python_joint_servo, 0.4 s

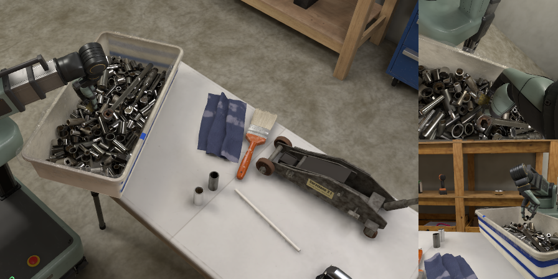R joints -62 104 48 48 21 -111 -115, 229 420 876, 27 6 -96, -96 -2 -27, 9, tips 15 30 124, 15 65 126, 7 45 63, -10 43 56. Torso joints 474. Camera 1198 -208 2061, -38 51 -77, 76 65 5
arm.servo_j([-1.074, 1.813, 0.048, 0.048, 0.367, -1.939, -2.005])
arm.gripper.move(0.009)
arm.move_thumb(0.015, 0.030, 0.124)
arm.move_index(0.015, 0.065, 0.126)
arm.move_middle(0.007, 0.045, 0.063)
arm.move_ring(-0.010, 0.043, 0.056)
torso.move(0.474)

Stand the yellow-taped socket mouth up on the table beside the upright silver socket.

arm.servo_j([-0.957, 1.940, 0.054, 0.054, 0.361, -1.878, -1.924])
arm.gripper.move(0.000)
arm.move_thumb(0.017, 0.049, 0.118)
arm.move_index(0.018, 0.046, 0.119)
